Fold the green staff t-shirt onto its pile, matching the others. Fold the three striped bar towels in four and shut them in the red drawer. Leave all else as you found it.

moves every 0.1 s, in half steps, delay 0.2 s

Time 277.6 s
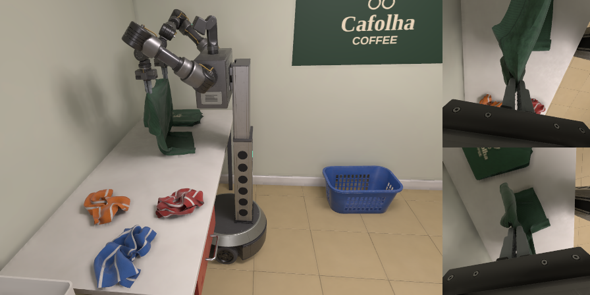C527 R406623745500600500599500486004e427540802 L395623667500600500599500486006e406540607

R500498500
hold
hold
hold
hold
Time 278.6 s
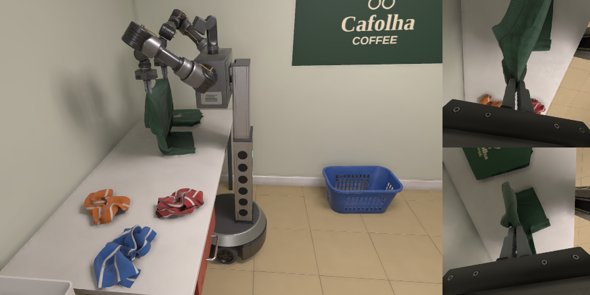C527 R405623745500600500599500486004e427540802 L395624667500600500599500486006e406540607

hold
hold
hold
hold
hold
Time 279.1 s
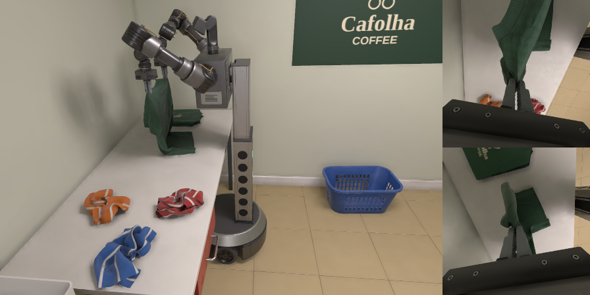C527 R405623745500600500599500486004e427540802 L395624667500600500599500486006e406540607

hold
hold
hold
B496500500
B488500500
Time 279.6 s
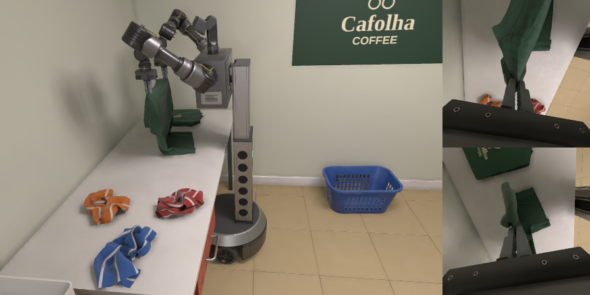C527 R405623745500600500599500486004e427540802 L395624667500600500599500486006e406540607

L504498499 B479500500
B471500500
B463500500
B455500500
B448500500
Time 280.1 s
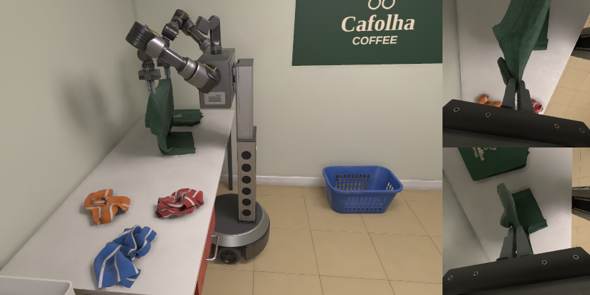C527 R414623744500600500599500486004e438540801 L404624666501600500599499486006e418540605

B442500500
B437500500
B432500500
B429500500
B427500500
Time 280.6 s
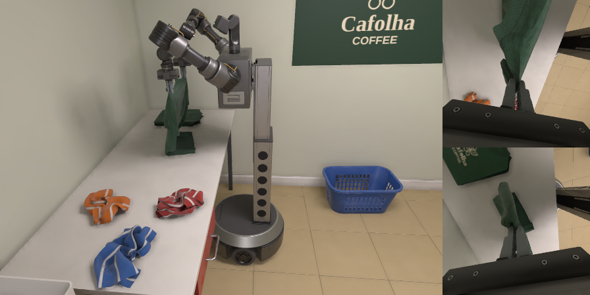C527 R443623740500600500599500486004e468540797 L433624663500600500599499486006e448540602

B426500500
B426500500
B426500501
B429500501
B431500500
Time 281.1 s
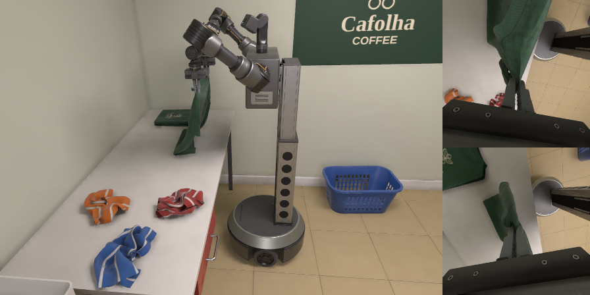C527 R481623735500600500599500486004e506540792 L471623658500600500599500486006e486540597

B436500500
B441500500
B446500500
B452500500
B461500500
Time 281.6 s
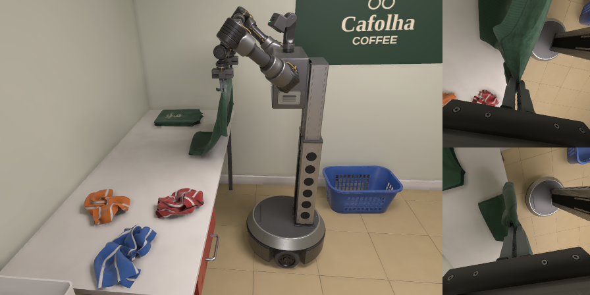C527 R515623731500600500599500486004e539540788 L505623654500600500599500487006e518540593

B469500500
B477500500
B485500500
hold
hold
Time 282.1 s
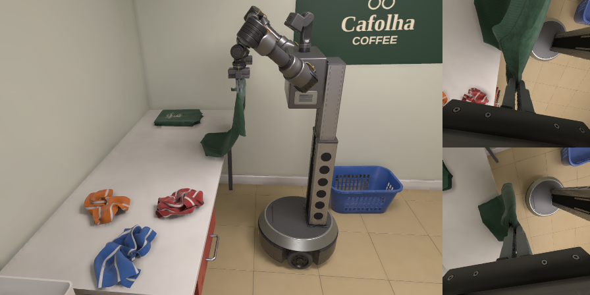C527 R533623729499600500599501486004e554540786 L523623651500600500599500487006e533540591

hold
hold
hold
hold
hold
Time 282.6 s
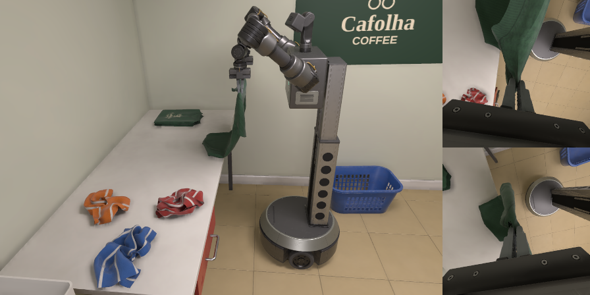C527 R532623729500600500599500486004e554540786 L522624651500600500599500487006e533540591

hold
hold
hold
hold
hold
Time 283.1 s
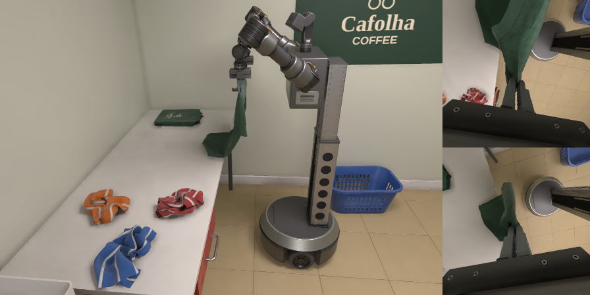C527 R532623729500600500599500486004e554540786 L522624651500600500599500487006e533540591

hold
hold
hold
hold
hold
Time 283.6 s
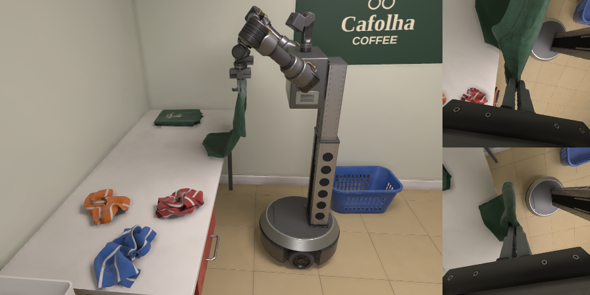C527 R533623729500600500599500486004e554540786 L522623651500600500599500487006e533540591

hold
hold
hold
hold
hold
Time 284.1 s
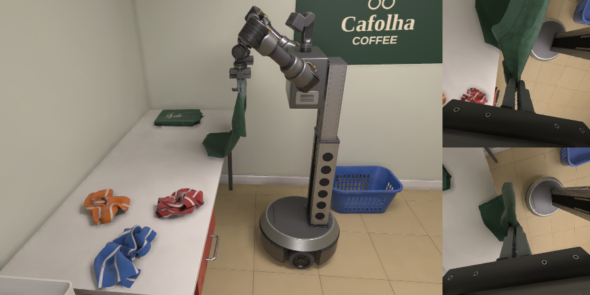C527 R533623729500600500599500486004e554540786 L522623651500600500599500487006e533540591

hold
hold
hold
hold
hold
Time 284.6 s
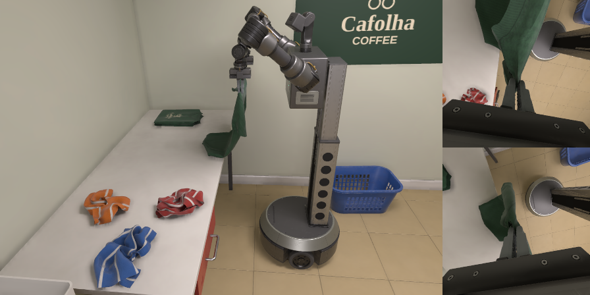C527 R533623729500600500599500486004e554540786 L522623651500600500599500487006e533540591

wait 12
R505512497 L504510495
R509524491 L509524491
R512540486 L513540484
R514550482 L515550480
R516560481 L515560477
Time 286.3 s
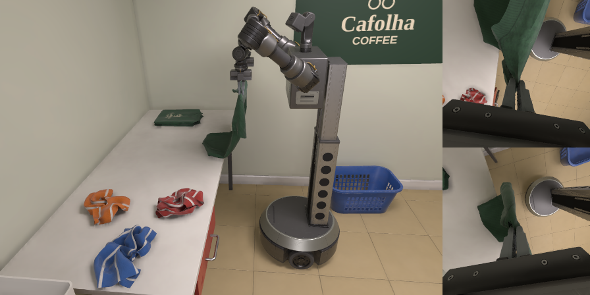C527 R534628727500600500599500486004e551542785 L524628650500600500599500487006e532542590

R516562481 L515562477
R513566481 L514566478
R510566480e463536472 L510566480e477538492
R504566482e463540472 L506566481e477540495
R501566484e464544474 L500566480e477544495
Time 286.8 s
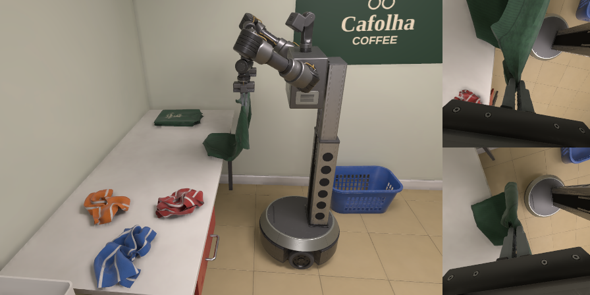C527 R537644722500600500599500486004e542551779 L527644644500600500599500486006e526552587

R501568484e463548472 L499566481e474550494
R498568484e466550473 L497568482e474552494
R498568484e466554473 L498568484e475554496
R498568484e469556473 L498568484e477556495
R498568484e471556474 L498566484e479556495
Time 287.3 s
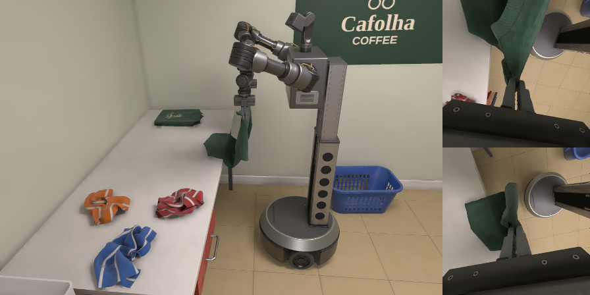C527 R537661718500600500599500486004e532563772 L527661640500600500599500486006e520565585

R498568484e474558474 L498568484e481558494
R498562487e479554478 L498562487e484554494
R500554490e483546483 L499554488e488548494
R500542493e488536487 L500540493e492536496
R501528494e493524490 L501528494e494524495
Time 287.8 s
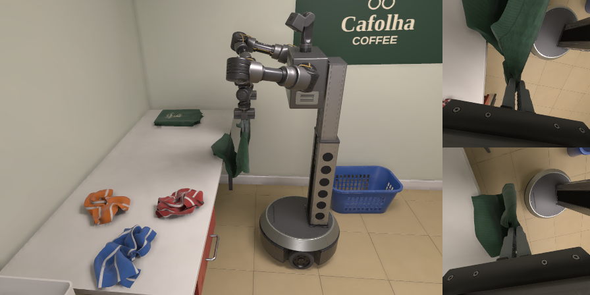C527 R537678714500600500599500486004e526577766 L526678636500600500599499486006e516579584

R500514497 L500514497e498512497
Le499504498
hold
hold
hold
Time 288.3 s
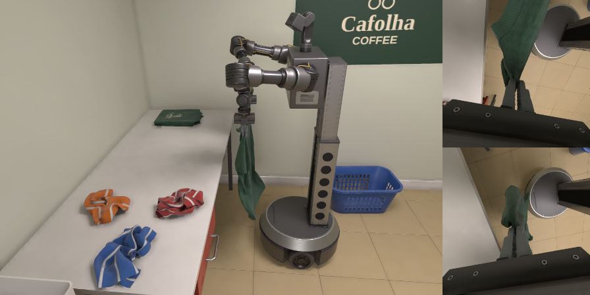C527 R537681714500600500599500486004e525580765 L526681636500600500599500486006e515582584

hold
hold
hold
hold
hold
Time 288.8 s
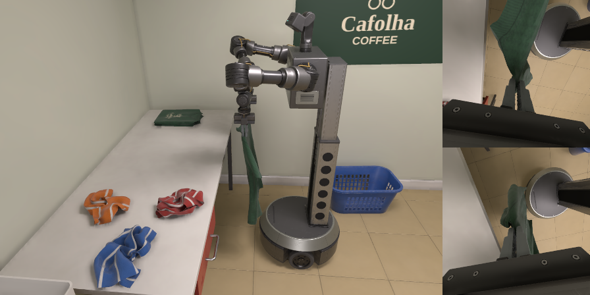C527 R537681714500600500599500486004e525580765 L526681636500600500599500486006e515582584

hold
hold
hold
hold
hold
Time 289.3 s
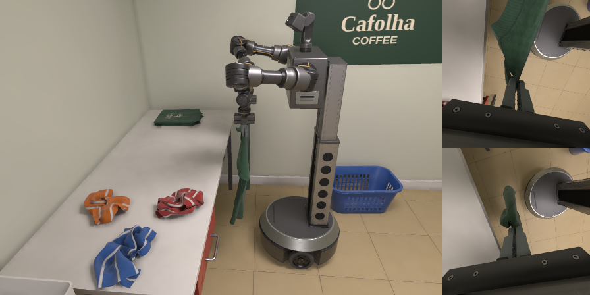C527 R537681714500600500599500486004e525580765 L526681636500600500599500486006e515582584

hold
hold
hold
hold
hold
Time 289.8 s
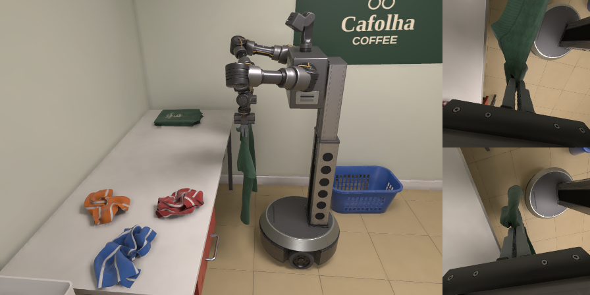C527 R537681714500600500599500486004e525580765 L526681636500600500599500486006e515582584

hold
hold
hold
hold
hold
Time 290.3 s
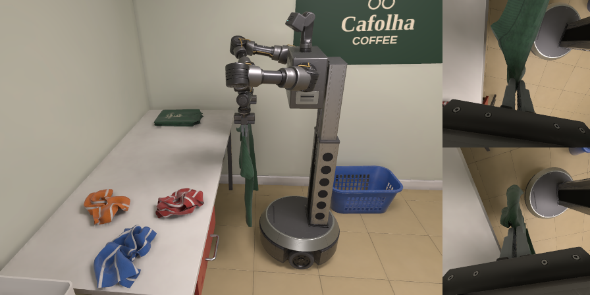C527 R537681714500600500599500486004e525580765 L526681636500600500599500486006e515582584

hold
hold
hold
hold
hold
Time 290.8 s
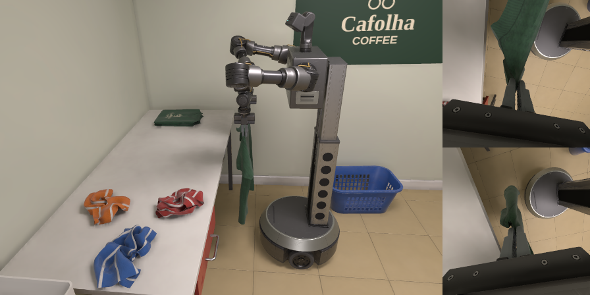C527 R537681714500600500599500486004e525580765 L526681636500600500599500486006e515582584

hold
hold
hold
hold
hold
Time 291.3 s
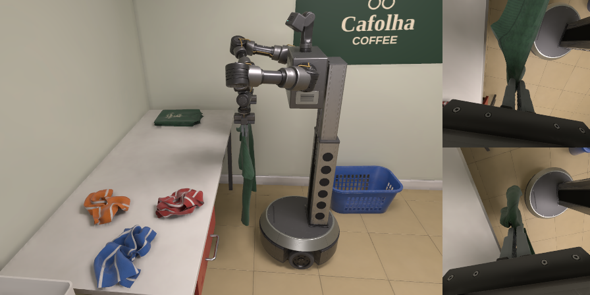C527 R537681714500600500599500486004e525580765 L526681636500600500599500486006e515582584

hold
hold
hold
hold
hold
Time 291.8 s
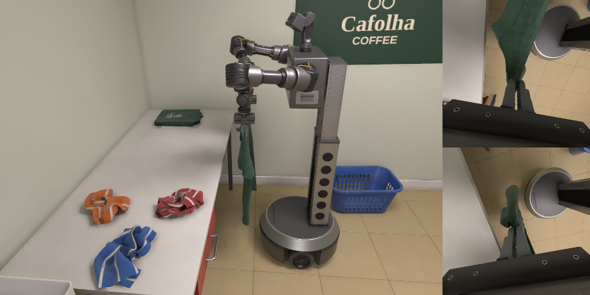C527 R537681714500600500599500486004e525580765 L526681636500600500599500486006e515582584

hold
hold
hold
hold
hold
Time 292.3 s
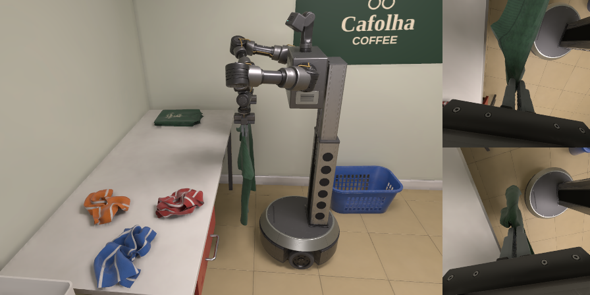C527 R537681714500600500599500486004e525580765 L526681636500600500599500486006e515582584

hold
hold
hold
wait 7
R488500501 L488502501
R474502501 L474504499
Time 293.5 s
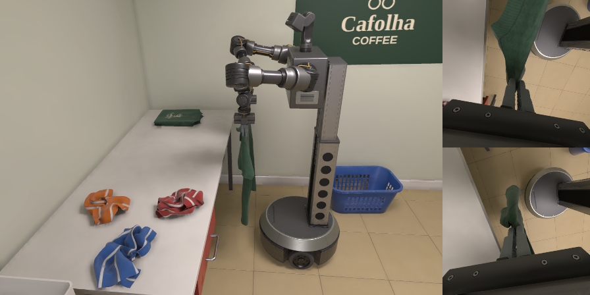C527 R537681714500600500599500486004e525580765 L526681636500600500599500486006e515582584

R458506503 L457506499500498500500
R447510501500498500500 L448508500
R440512501 L437510501
R435512502 L434512500
R432514504500500500500 L432512502e496506508
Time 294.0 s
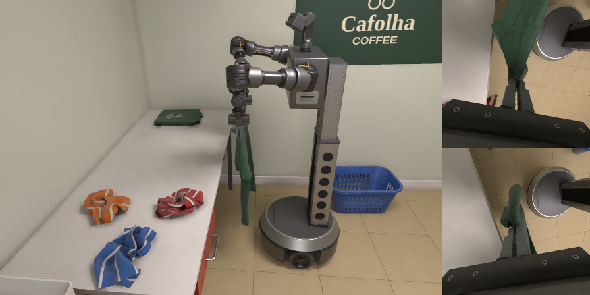C527 R526683714500600500599500487004e525582766 L516683636501600500599499487006e515584582

R435514505e498508497 L434514503e494504512
R435514505e497508492 L434516503501500504500
R435516505501500504500e496508488 L435516505
R435520505501500504500 L436518504501500504500
R435520505500500507500 L435518505500500507500
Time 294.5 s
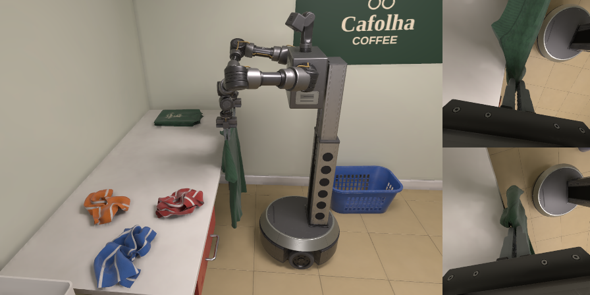C527 R508687715500600500599500487004e524585765 L497687636499600500599501487006e514586585

R434520508 L435522505500500507500
R436522506502498506500 L435522505500500507500
R436524506502498506500 L435524505
R437526505500500507500 L436524506502500506500
R436528506500500507500 L436528506502500506500
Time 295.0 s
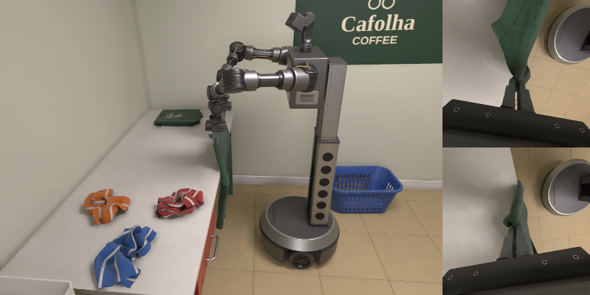C527 R491693717496600501599505487004e523591761 L481693638495600501599505487006e511591591

R437528505500500507500 L436528506500500507500
R444526508502500506500e496524471 L443526506499500506500
R450524506e495518469 L450522506499500506500
R462518505501500504500 L463518504501500504500
R472512503 L472512503501500504500
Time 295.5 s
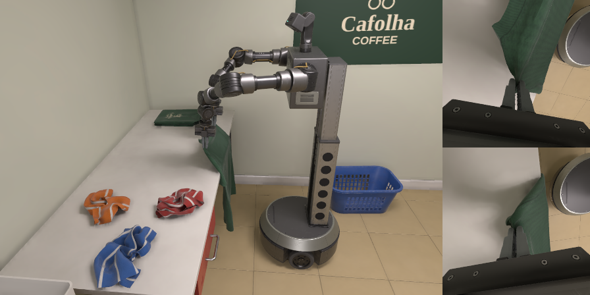C527 R478699718492600501599508487004e522597754 L468699639491600501599509487006e508597599

R487506502
hold
L500498500
hold
hold
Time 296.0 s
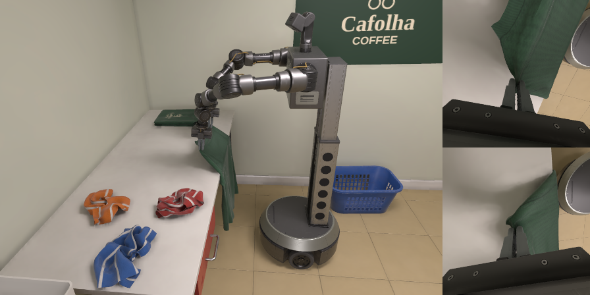C527 R475701718490600501599510487004e522599752 L464701640489599501599511487006e508599601

hold
hold
hold
hold
B501500500
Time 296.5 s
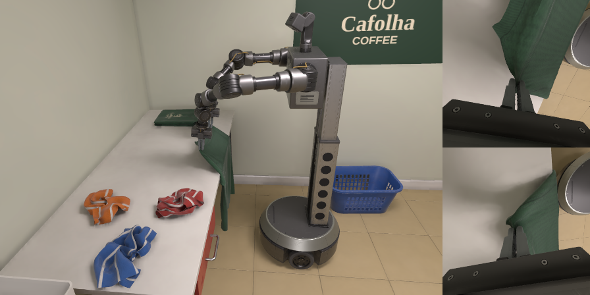C527 R475701718490600501599510487004e522599752 L464701640489599501599511487006e508599601

B505500500
B512500500
B519500500
B527500500
B534500500
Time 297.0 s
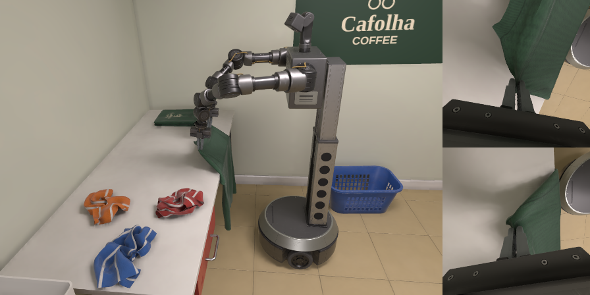C527 R471700719490599501599510487004e518599752 L460700640489599501599511487006e504599601

B542500500
B547500500
B553500500
B557500500
R498502501 B561500500
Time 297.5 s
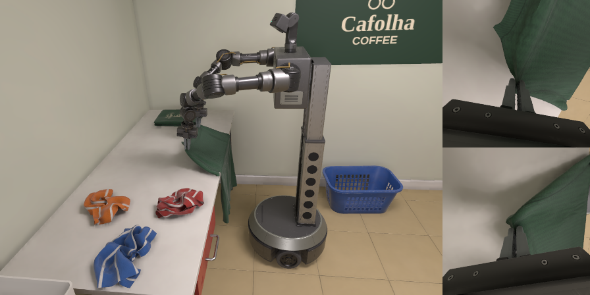C527 R449701722490600501599510487004e496599755 L438700643489599501599511487006e482599604

B565500500
B568500500
B569500500
B570500500
B569500500
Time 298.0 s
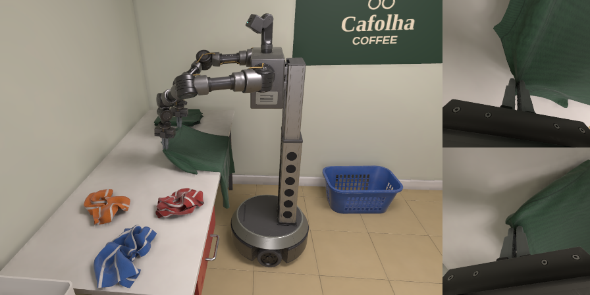C527 R415701726490600501599510487004e462599759 L404701647489599501599511487006e448599608

B569500499
B567500499
R500498500501498502500 B565500500
B561500500
B556500500
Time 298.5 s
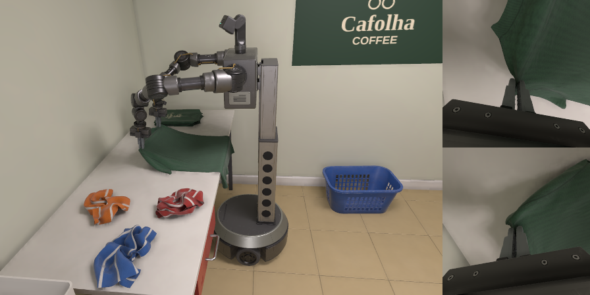C527 R379701730490600501599510487004e427599764 L369701652489599501599511487006e413599613

R503498500 B551500500
B546500500
B540500500
B533500500
B526500500
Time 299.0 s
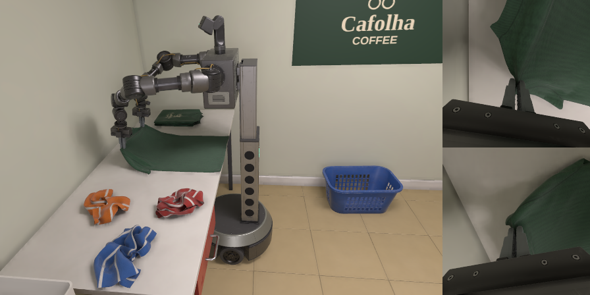C527 R354701734490599501599510487004e401599767 L343701655489599501599511487006e387599616

B518500500
B511500500
hold
hold
hold
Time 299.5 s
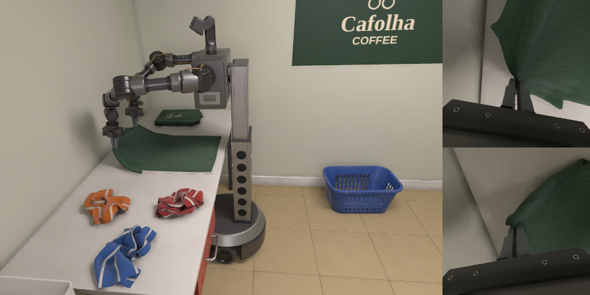C527 R345701735490600501599510487004e393599768 L334701656490599501599511487006e378599617

hold
hold
R487512502501500504500 L487514502500500503500
R473524504501502509500 L473526504500502507500
R466536504501502509500 L466538504500502507500
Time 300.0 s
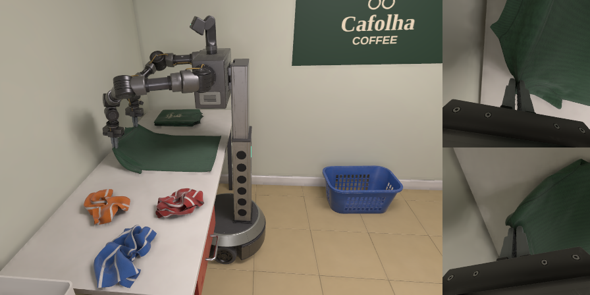C527 R344702735488599501598512487004e393600768 L333702656488599501598512487006e379600617

R462540505500500507500e500550480 L463542504500500507500
R466546504502500506500e503560476 L468548503502500506500
R473550504502500506500e507560478 L473548504502500506500
R485550503e508556480 L482548503
R493548500 L491546501
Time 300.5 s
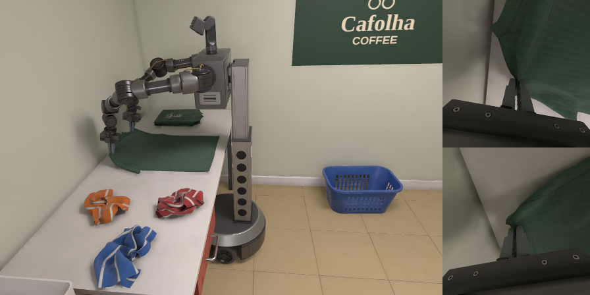C527 R337712736484599502598516487004e394612762 L326712657484599502598517487006e378609623

R500546500500500500500 L500546500499500498500
R503542500499500498500 L504542499
R504536499 L504536499499500498500
R504530499e509538481 L504530499
R503522500500500497500e513532476 L503520500499500498500
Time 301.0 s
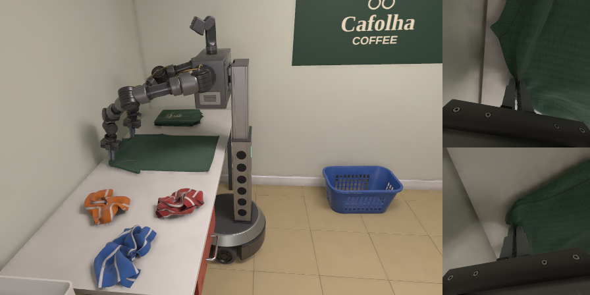C527 R336723736484599502598516486004e396623757 L326723657484599502598516487006e379618628

R501516502499500496510 L502514499500500497507
R497510500502500499509 L498508501
R494504502501500502520 L492504499501500502518
R491500501 L490502503500500503500
R488498504500500503522 L490498503500500503511
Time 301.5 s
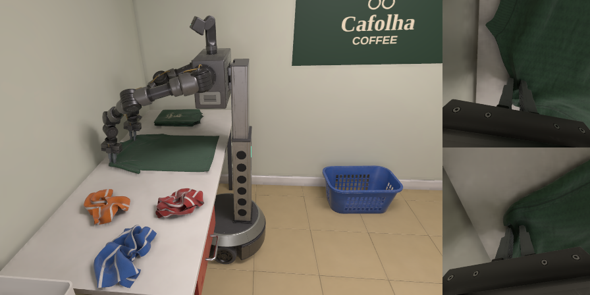C527 R336727736485599502598515486013e398628752 L325727657485599502598515487024e379621631

R487500502 L488498504
R487498502500500500509 L488500501500500500508
R490496500501500502500 L490498500
R494494499502500503500 L496492501500500503500
R500480503502500506500 L498478501500500507500
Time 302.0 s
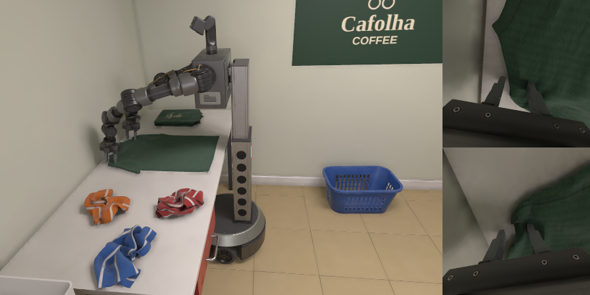C527 R333726736484599502598516487043e400631748 L322726658485599502598516487043e379622633

R504466502 L503464500
R507440500 L509442499
R515430497498498501503 L514430500501500502503
R517434500500494500500 L516436491502494499500
R519448506502488499500 L516450484502488496500
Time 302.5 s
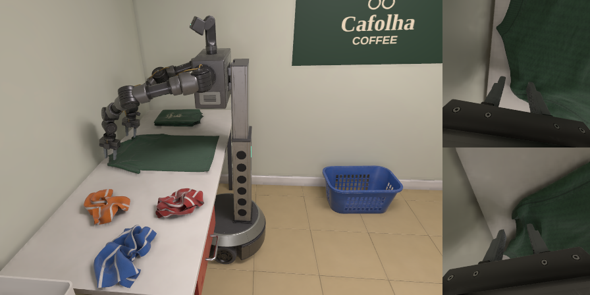C527 R334716736481598503597519487045e395619761 L323716657481598502597519487043e378612625

R523452511502480496500 L517452478502478496500
R526444516504472495500 L519444472502472496500
R530436518504468495500 L525434470504468495500
R536432519505466494500 L528430467505466494500
R538434519504466492500 L530434466505466494500
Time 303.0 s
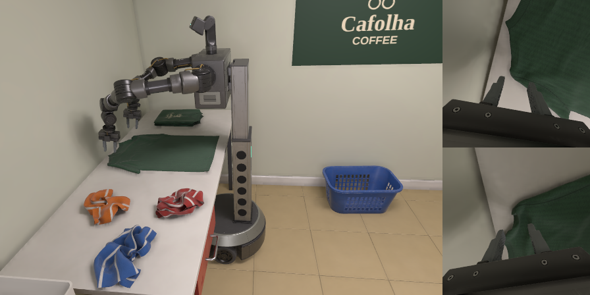C527 R340702739483599502598517506046e393606774 L328702652483599501598517506046e379602615

R538436519504464492500 L532440465504464492500
R536444523504464492500 L530444466503464493500
R536448523504464495500e510444535 L528448467504464495500
R538452522504466495500 L530452469505466494500
R539454524507466495500 L532454470507464495500
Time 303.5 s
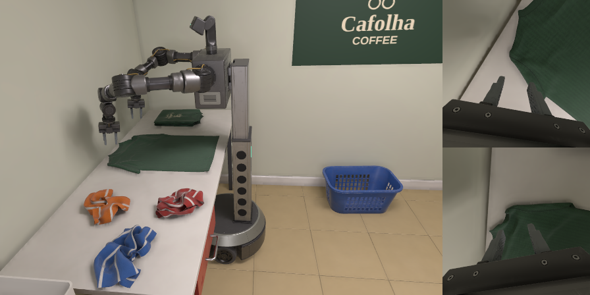C527 R350686745488599501592511539046e395592784 L336686643488599501591511539046e383593603

R539458524507464495500 L534458471507464495500
R539460524507464495500 L532460472507466495500
R539464524505464494500 L532464472505466494500
R537466525507466495500 L532466472505466494500
R535472524507470495500 L529472475507468495500e524474465
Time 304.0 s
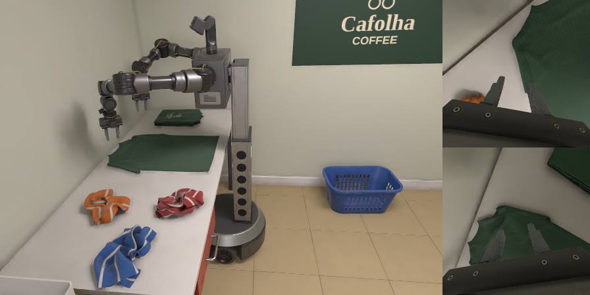C527 R360676751491600503575505566046e399581792 L344675635491600503576505565046e389588591

R532478521507472495500 L527478479505472497500e522472472
R525484514505478497500 L521484485503480498500e514478485
R517490510503486498500 L515490490502486496500
R509496506500494497500 L507496495502492499500
R502500503499498498500
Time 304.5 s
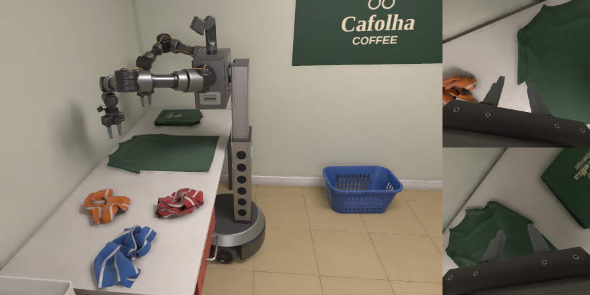C527 R366671755493600506562500578046e402575796 L349671631493600505562500578046e393583585

R500500500 L500500500500500500500
hold
hold
R495504496501500502500 L514502512
R488508494503502505497 L530508528499502498497
